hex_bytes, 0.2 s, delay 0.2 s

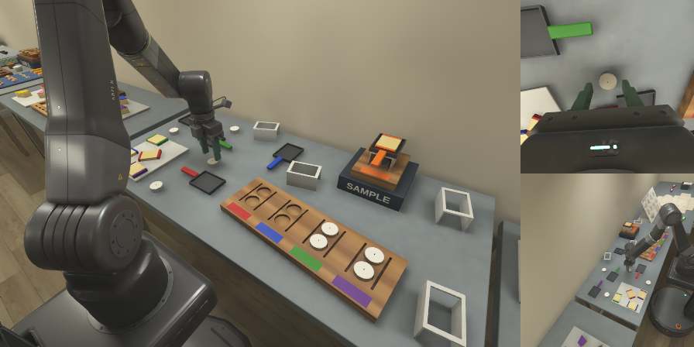R -185 464 698, 0 100 0, 73 0 -69, 54. Base. Camera 512, -3 62 78, 100 5 0

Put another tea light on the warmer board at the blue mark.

7FD7FE876800800800824800800800
